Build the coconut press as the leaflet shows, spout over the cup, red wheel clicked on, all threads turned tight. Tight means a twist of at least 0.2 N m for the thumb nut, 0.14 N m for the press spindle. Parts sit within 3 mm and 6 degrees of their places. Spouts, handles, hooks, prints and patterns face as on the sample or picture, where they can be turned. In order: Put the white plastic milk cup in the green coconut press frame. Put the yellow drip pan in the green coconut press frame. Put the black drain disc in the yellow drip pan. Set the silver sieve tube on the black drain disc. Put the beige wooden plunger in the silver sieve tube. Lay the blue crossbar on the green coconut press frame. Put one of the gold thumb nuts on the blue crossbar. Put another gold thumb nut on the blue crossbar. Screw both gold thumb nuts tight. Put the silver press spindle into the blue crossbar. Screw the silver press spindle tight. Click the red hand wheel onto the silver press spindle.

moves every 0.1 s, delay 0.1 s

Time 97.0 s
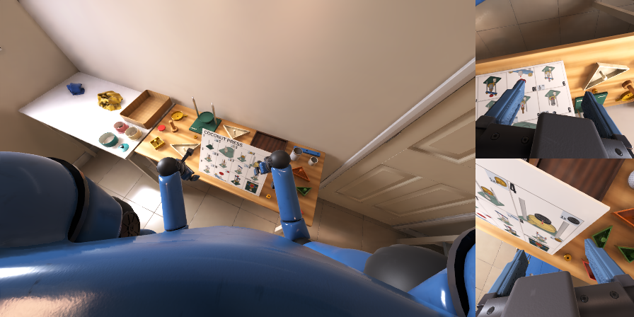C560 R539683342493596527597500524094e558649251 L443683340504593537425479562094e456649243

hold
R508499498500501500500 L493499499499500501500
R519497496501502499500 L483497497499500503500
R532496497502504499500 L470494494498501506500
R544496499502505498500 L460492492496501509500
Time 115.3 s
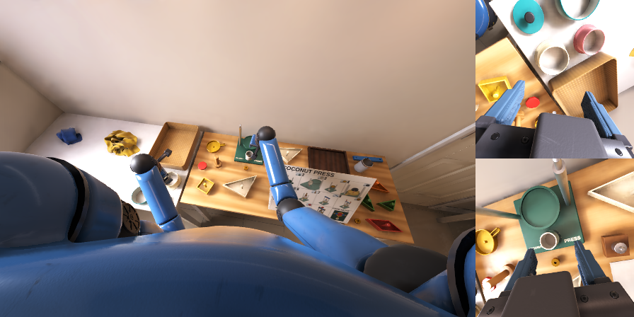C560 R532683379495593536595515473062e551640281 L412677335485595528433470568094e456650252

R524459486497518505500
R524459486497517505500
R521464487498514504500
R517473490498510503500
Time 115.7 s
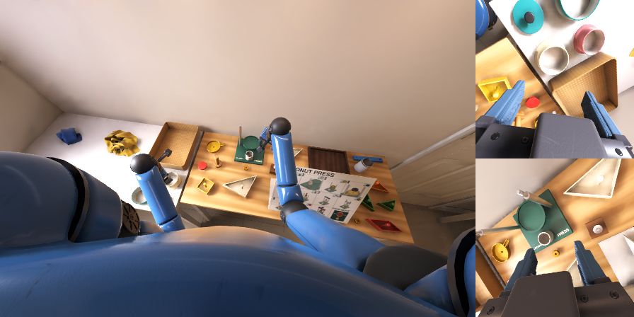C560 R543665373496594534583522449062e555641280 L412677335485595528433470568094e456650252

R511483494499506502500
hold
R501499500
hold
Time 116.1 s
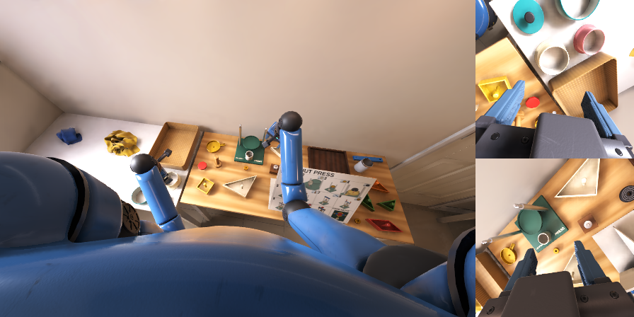C560 R548657370496594533577524440062e556641281 L412677335485595528433470568094e456650252

hold
R500497500 L500497500
R500491500e500490501 L500491500e500491500
R500483500e500482500 L500483500e500482500
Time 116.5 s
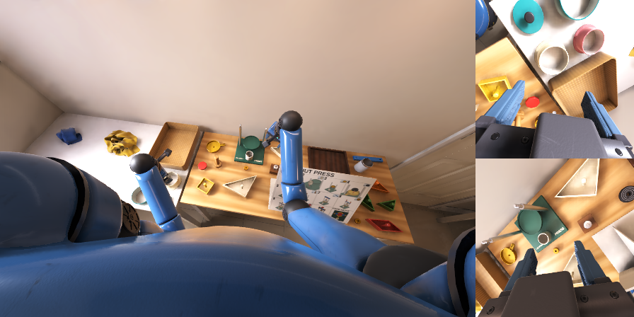C560 R548657370497594533577524440062e556641281 L412677335485595528433470568094e456650252

R500478500e500478501 L500478499e500479500
R500478499e500479501 L500478499e500480500
R500481499e500480500 L500481500e500480499
R500489500e500486499 L500489500e501485499
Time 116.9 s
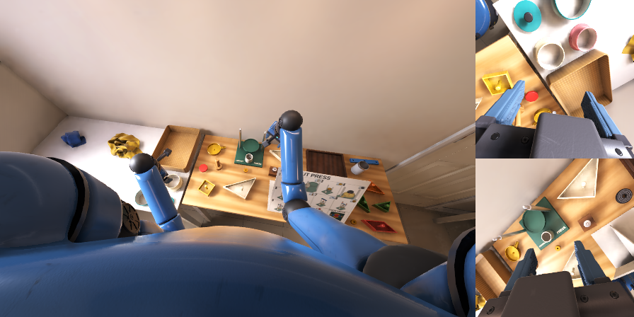C560 R548656370497594533577524440062e556642281 L412676335485595528433470568094e456651253

hold
R500500500
hold
hold
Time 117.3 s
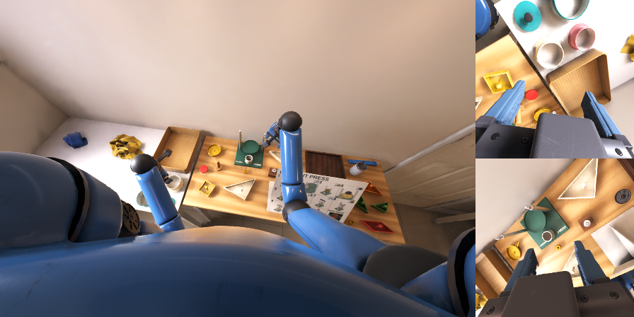C560 R548657370497594533577524440062e556641281 L412677334485595528433470568094e456650252

hold
B501500497
B502500490
B505500479
B508500468
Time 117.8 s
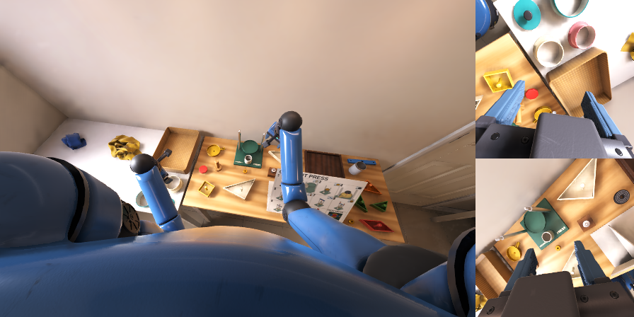C560 R548657370497594533577524440062e557641281 L412677335486595528433470568094e456650252

B511499457
B512498448
B514498441
B516498434
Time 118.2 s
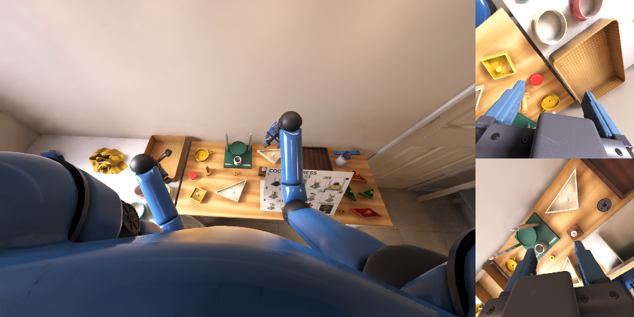C560 R548657370497594533577524440062e557641281 L412677335486595528433470568094e456650252

B517497429
B517497426
B517497425
B518498424
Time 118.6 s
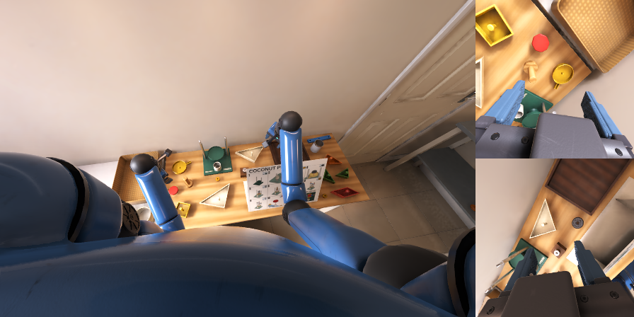C560 R548657370497594533577524440062e557641281 L412677334485595528433470568094e456650252

B518498425
B517498428
B515497433
B514498440
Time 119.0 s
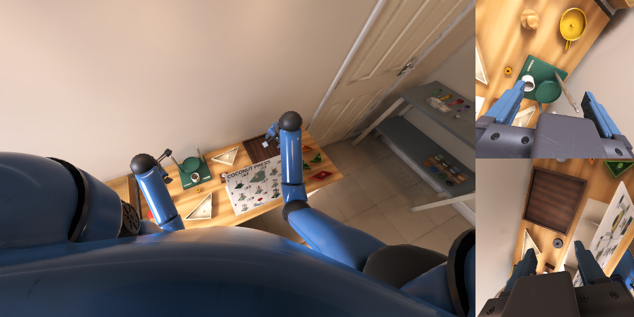C560 R548657370496594533577524440062e556641280 L412677334485595528433470568094e456650252

B512498448
B510499457
B508499466
B506500476
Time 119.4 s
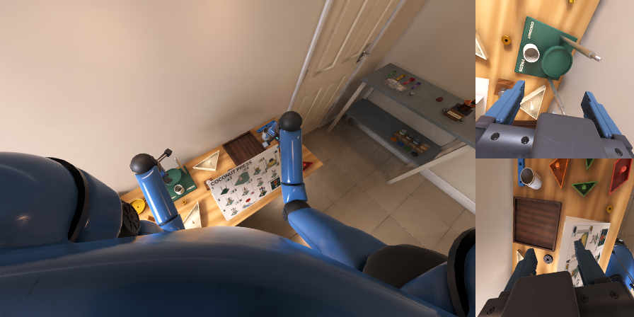C560 R548657370496594533577524440062e556641280 L412677334485595528433470568094e455650252

B503500488
hold
hold
hold
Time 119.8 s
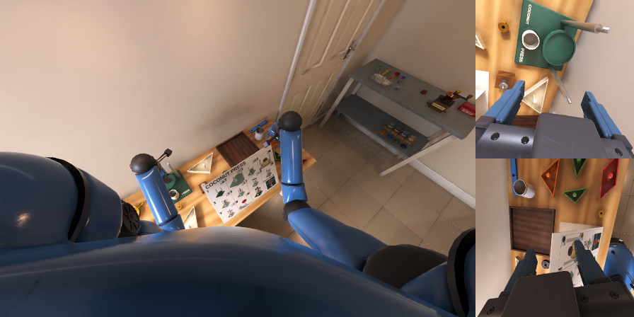C560 R548657370496594533577524440062e556641280 L412677334485595528433470568094e456650252

hold
hold
hold
L488501500499499499500
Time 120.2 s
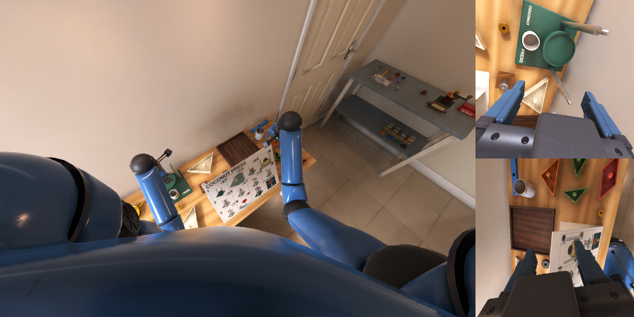C560 R548657370497594533577524440062e556641281 L412677335485595528433470568094e456650252

L474503498498498499500
L462507495498498500500
L454511492497497501500
L451515489497495502500
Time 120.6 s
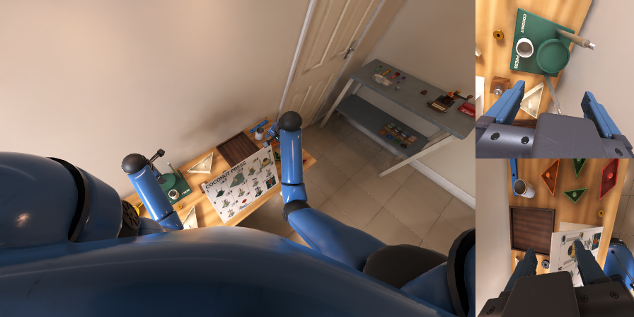C560 R548657370496594533577524440062e556641281 L402679333486596526431472567094e453650257

L452517487498495504500
L455519485499495504500
L457522484499495503500
L458525482498495502500
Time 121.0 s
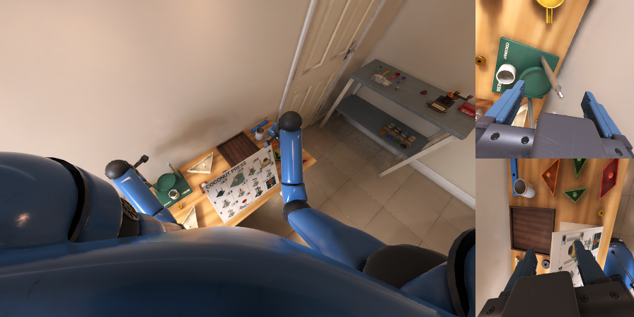C560 R548657370496594533577524440062e556641281 L381687328481596521427471563094e448650261

L460527481498495502460
L465531480497495499460
L470535480495495496460
L479539479492496492500
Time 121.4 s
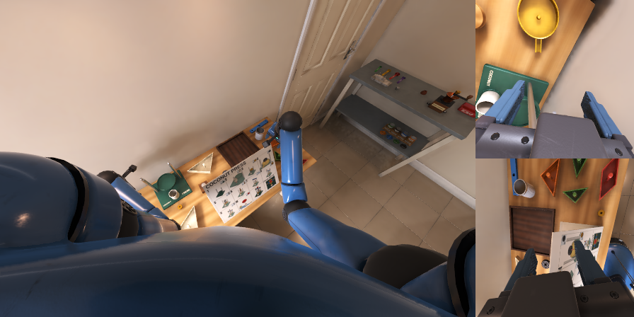C560 R548657370496594533577524440062e556641281 L364699320479596517423473558094e442649265

L489541480491497488500
L502543484492497488464
L511542489493498490500
L511534494495499494500
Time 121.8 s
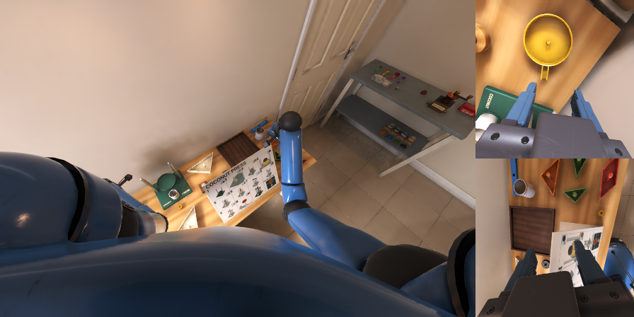C560 R548657370497594533577524440062e556641281 L359718311494600504417493556051e431646270

L507524498
L504513500
L501503500
hold
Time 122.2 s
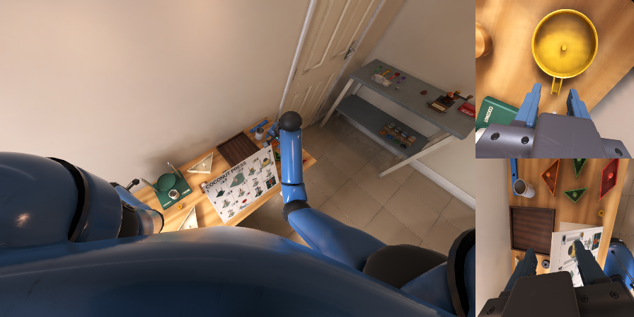C560 R548657370497594533577524440062e556641281 L362729310500600500416500555044e427645272

hold
hold
hold
L498501501500498499500
L497503502500496499500
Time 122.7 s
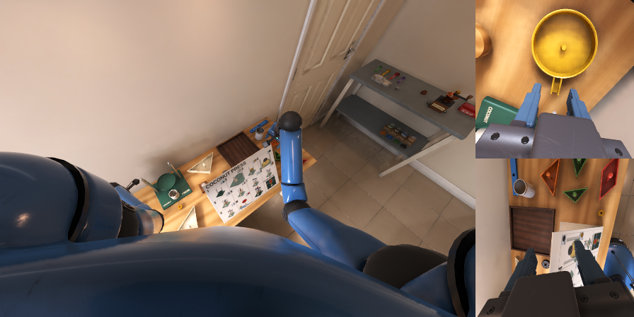C560 R548657370497594533577524440062e556641281 L362729310500600500416500555044e428645272

L497508502500497500500
L499513501
L500514500
L500512500
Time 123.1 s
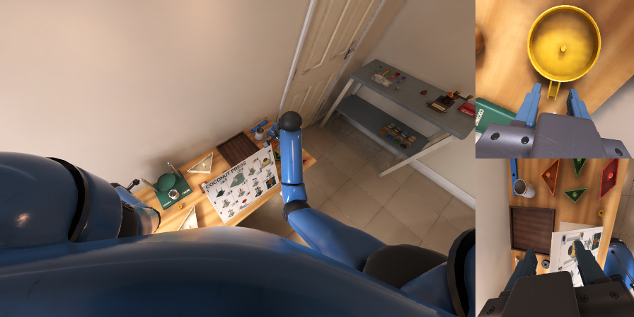C560 R548657370497594533577524440062e556641281 L361734310501600500414501552044e425644273

hold
L501501499
hold
L500500500501500500465
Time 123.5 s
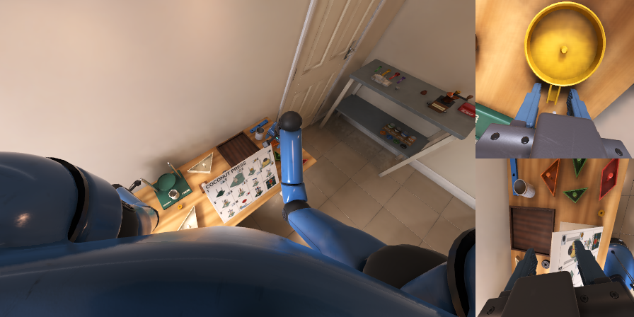C560 R548657370497594533577524440062e556641281 L361736310500600500414500552044e423643274

hold
L500501500
hold
hold
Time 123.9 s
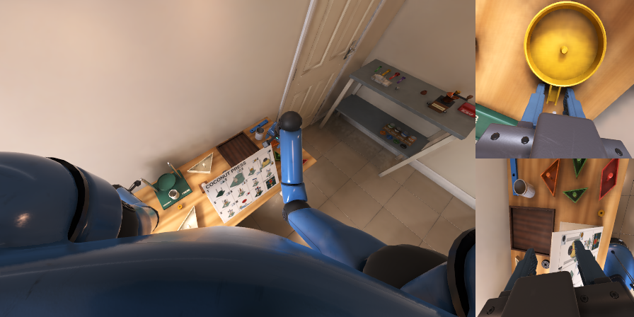C560 R548657370497594533577524440062e556641281 L361737310500600501414500552025e423643274

hold
hold
hold
L498488498500502500493
L495475495500505501500
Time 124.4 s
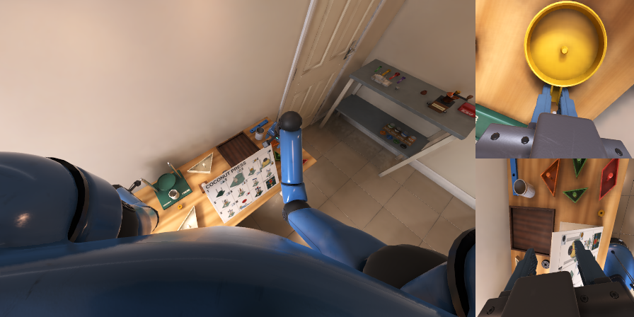C560 R548657370497594533577524440062e556641281 L361736310501600501415500552015e423643274

L492468490501510504500
L490465487502514507500
L492465489503516509500
L496466493503516510500
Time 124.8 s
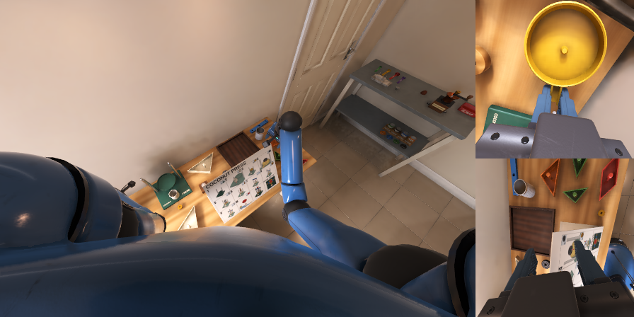C560 R548657370497594533577524440062e556641281 L357722306493600504425492566015e430646269

L501468496502516509500
L505469500501517509500
L509469502500517508500
L512469504499518506500
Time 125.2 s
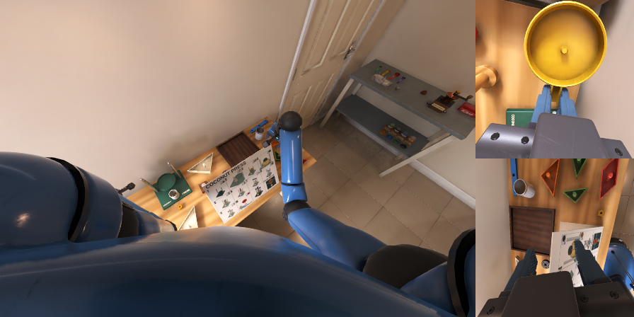C560 R548657370497594533577524440062e556641281 L358707305481598510447481582015e440649263

L514471505497518503500
L516473506496518502500
L518474508497519501500
L519476509497519501500
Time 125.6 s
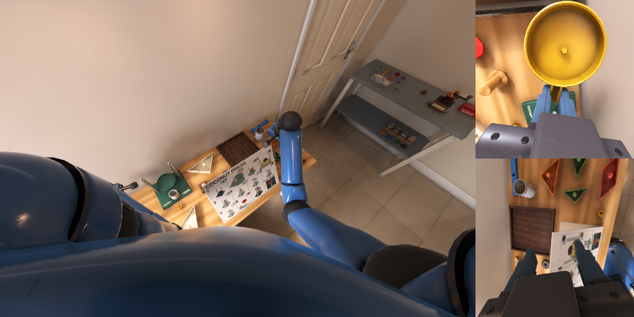C560 R548657370497594533577524440062e556641281 L365694307479597512473482595015e445649261

L519477509497518501500
L520477510497518501500
L521478510497519502500
L522479511497519502500
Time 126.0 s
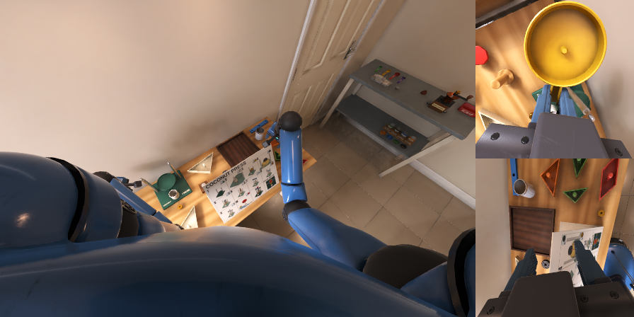C560 R548657370497594533577524440062e556641281 L374684312481597513502487599015e448650260

L523480512498519501500
L523481512498518501500
L524482513498518501500
L525484514498519501500
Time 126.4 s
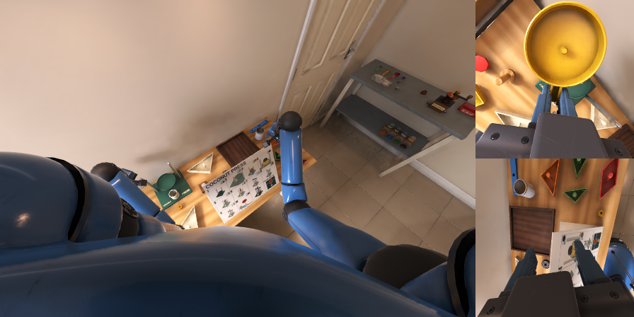C560 R548657370497594533577524440062e556641281 L384675317483597515531491595015e449650260

L528488515499519501500
L530493516499519501500
L529505516499518502500
L527517515499518502500
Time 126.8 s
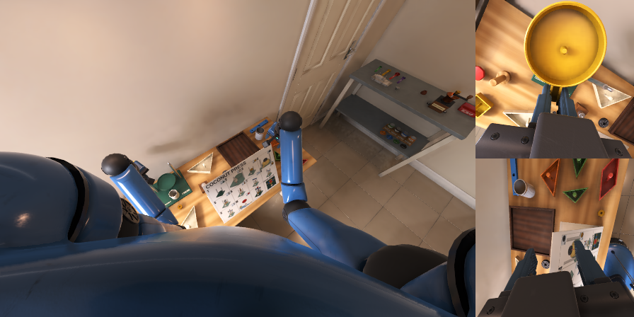C560 R548657370497594533577524440062e556641281 L397671324485597517557494582015e451650260

L520531511498519501500
L513542506496517500500
L508549502494512498500
L505552500492508495500
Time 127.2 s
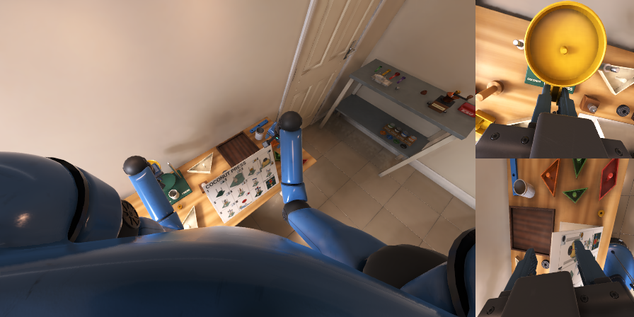C560 R548657370497594533577524440062e556641281 L405687329489598515577498564015e454650256

L504553498491504494500
L503551498491501494500
L502544498493500496500
L501534499496500498500
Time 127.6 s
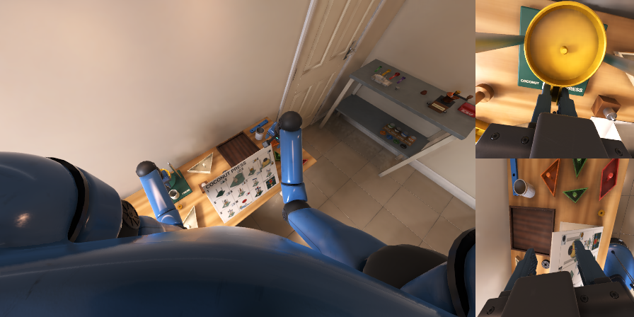C560 R548657370497594533577524440062e556641281 L406711328499600502580500560015e452650259

L501518499
L500504500
hold
hold
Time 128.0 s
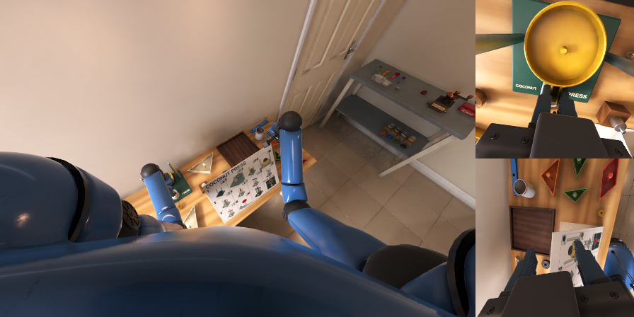C560 R548657370497594533577524440062e556641281 L407718328500600499580500560015e450650262

hold
hold
L501501499
L501503499
L500506499
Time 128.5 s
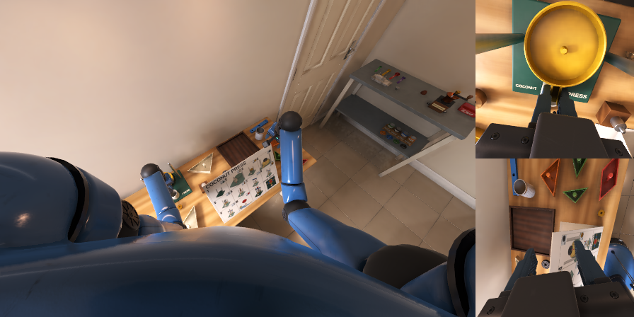C560 R548657370497594533577524440062e556641281 L407718328500600499580500560015e450650262

L500507500
L500505500
L500503500
hold
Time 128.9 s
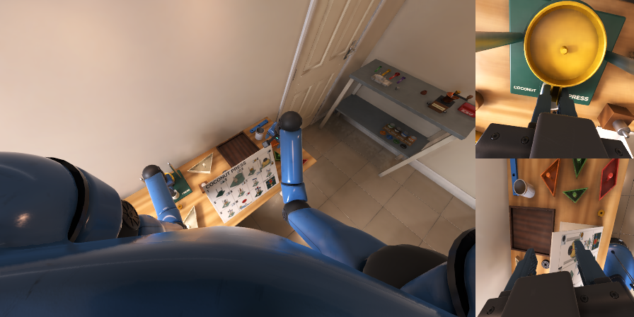C560 R548657370497594533577524440062e556641281 L407721328500600499580500560015e450650262

L500500500500499500500
hold
hold
L500500500500500500513
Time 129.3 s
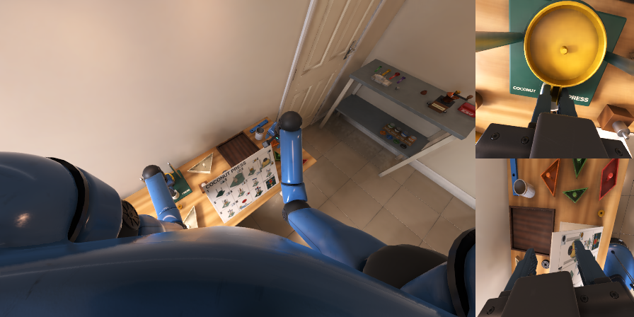C560 R548657370497594533577524440062e556641281 L407721328501600499580500560015e450650262

hold
hold
hold
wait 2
L500498500
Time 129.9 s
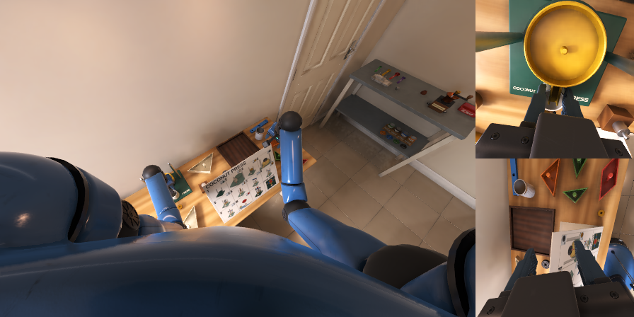C560 R548657370497594533577524440062e556641281 L407721328500600499580500560028e450650262

L500488500
L502477501
L511473507502499500500
L522475514504497500500
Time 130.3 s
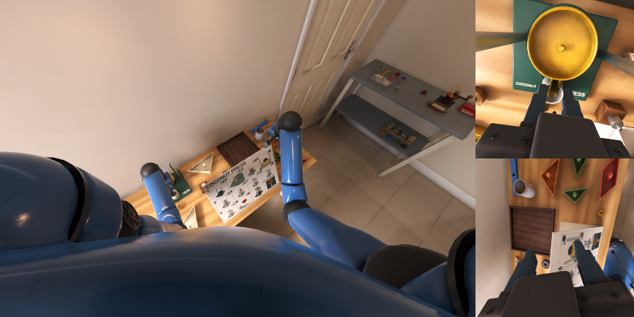C560 R548657370497594533577524440062e556641281 L408714328500600500580500561028e450650261

L532481523508496502500
L539488530513495503500
L543493532514495502500
L544496532513495500500
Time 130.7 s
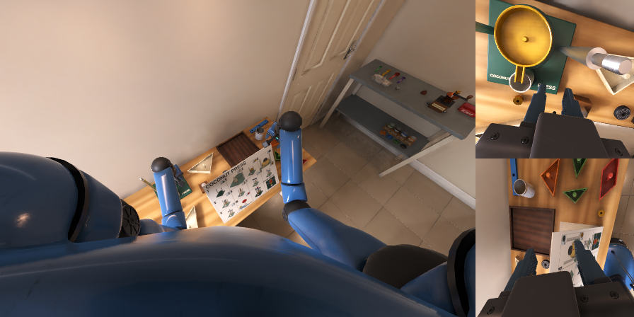C560 R548657370497594533577524440062e556641281 L423707339496599514575493565028e453650257

L544499531509494497500
L545503529504494495540
L546506528502494494540
L547508526501495493540
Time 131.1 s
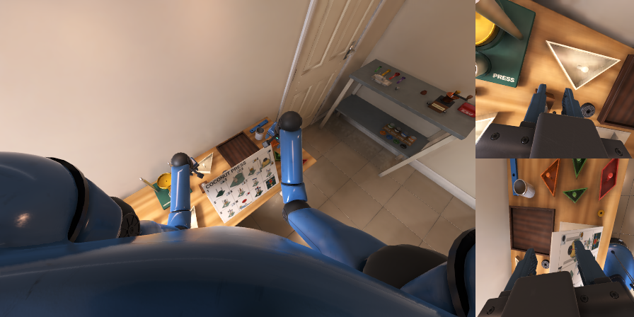C560 R548657370497594533577524440062e556641281 L443707353498597524569483570028e453650258

L547511522497495492540
L546513519493495491540
L541513513489496491532
L534513507485497491500
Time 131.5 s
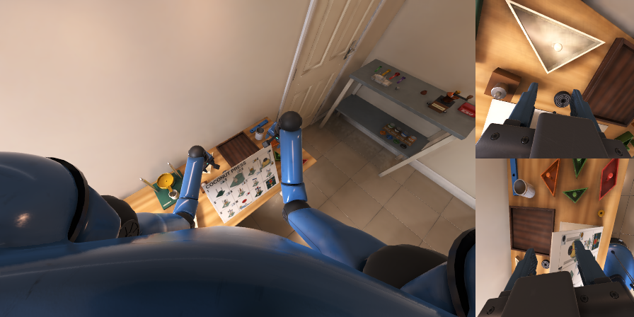C560 R548657370497594533577524440062e556641281 L463712362508598518561481577061e454649270

L530514503484498491500
L528515501484499491500
L529520499484499492500
L528524497485498493500
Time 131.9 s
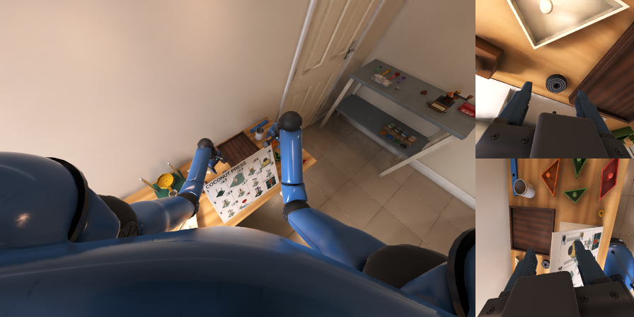C560 R548657370497594533577524440062e556641281 L477720363521598494557493582072e456645287

L520525495490499495500
L511522495495499497500
L505513496
hold
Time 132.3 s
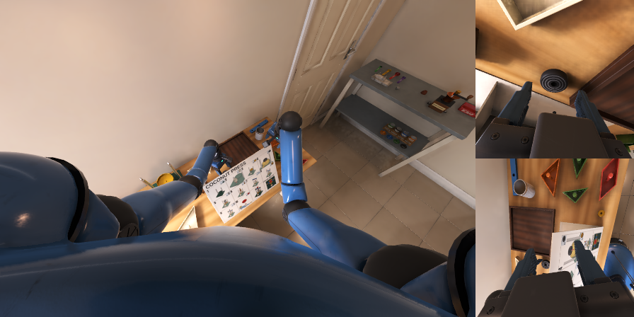C560 R548657370497594533577524440062e556641280 L484730362527594481555501584072e459638301

hold
hold
L500500500
hold
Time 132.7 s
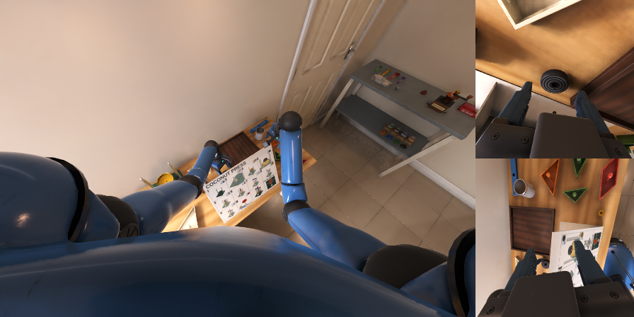C560 R548657370497594533577524440062e556641281 L485730362528594482555500584072e459638302

L501504499
L502510497
L503513497501500501500
L503513497
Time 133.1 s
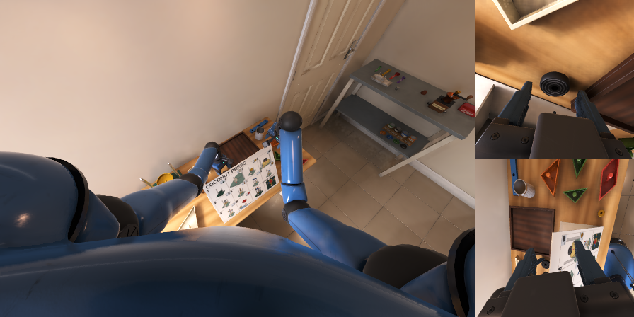C560 R548657370497594533577524440062e556641281 L485733361527594482555500584072e460637303

L503509498
hold
hold
L499500499500500500472
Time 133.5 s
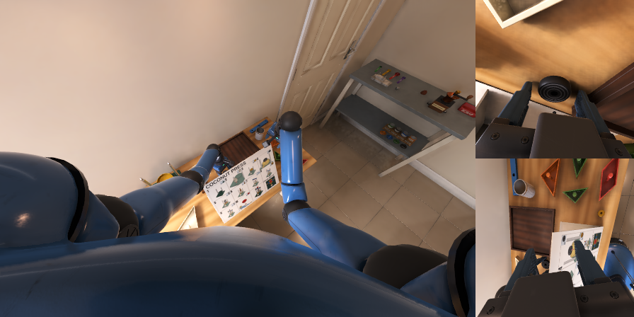C560 R548657370497594533577524440062e556641281 L486736360527595482555500584072e461635306

hold
L500500499
hold
hold
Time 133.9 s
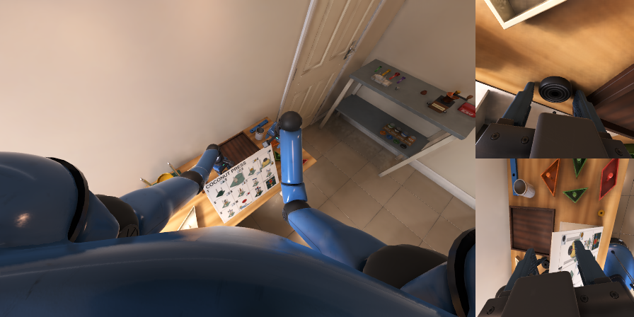C560 R548657370497594533577524440062e556641281 L486736360527595482555500584058e461635305

L500500500
hold
L500500500500500500492
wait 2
L500488501501498501500
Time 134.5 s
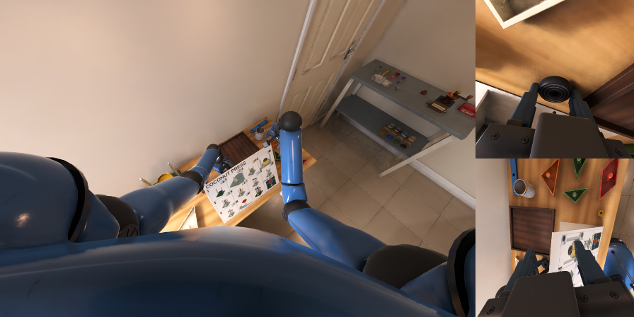C560 R548657370497594533577524440062e556641281 L486736360527595482555500584051e461635306

L499476502502494502500
L497471503504490504500
L495471504507487506500
L494473505509487506500
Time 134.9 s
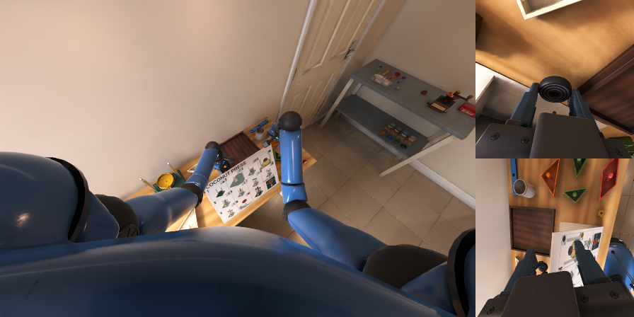C560 R548657370497594533577524440062e556641281 L485726362524597490545498589051e459641295

L493476506510487505500
L491479506511486505500
L489480505511486504500
L487480504510486503500
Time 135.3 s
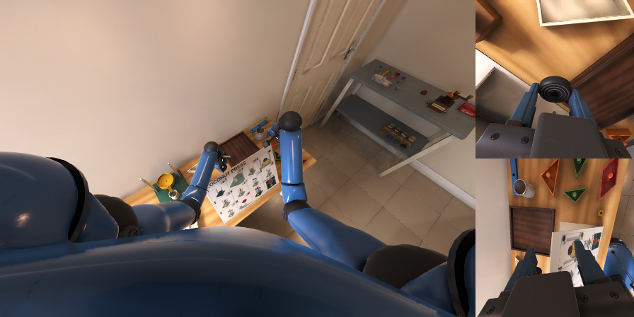C560 R548657370496594533577524440062e556641281 L481716364516598509526487595051e458646282

L485480501509486503500
L482482498508485502500
L480483496506483500500
L479484494504482499500
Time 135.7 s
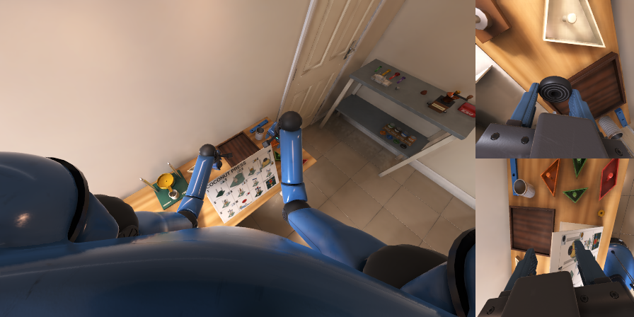C560 R548657370496594533577524440062e556641281 L474708364508596525505474597051e456649272

L478486492502482498500
L476488489500482497500
L476490488499482497500
L477491487499482497500
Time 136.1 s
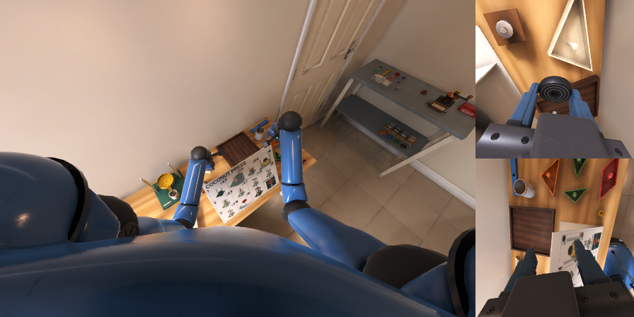C560 R548657370496594533577524440062e556641281 L464702360505596529477473593051e454650264

L477492487499482497500
L477493487499482497500
L477495486499482497500
L477496487500482497500
